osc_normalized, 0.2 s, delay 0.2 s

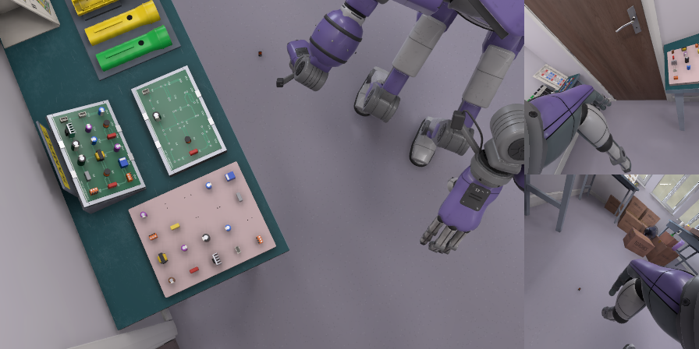R 115 -399 411, -4 -2 -100, -82 -57 4, 14, tips 15 26 124, 15 67 125, 6 44 74, -10 41 66. L 502 19 1020, 0 0 -100, -100 0 0, 96, tips 15 12 123, 21 -106 124, 4 -106 125, -13 -107 122. Base. Camera 781 -217 2048, -19 -7 -98, -43 90 2

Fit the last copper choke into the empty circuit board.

[0.000, 0.000, 0.000, 0.000, 0.000, 0.000, 0.71, 0.000, 0.000, 0.000, 0.000, 0.000, 0.000, 0.000, 0.000, 0.000, 0.000, 0.000, 0.000, 0.000, 0.000, 0.000, 0.000, 0.000, 0.000, -1.00, 0.000, 0.000, 0.000, 0.000, 0.000, 0.000, 0.000, 0.000, 0.000, 0.000, 0.000, 0.000, -0.291, -0.219, 0.048]
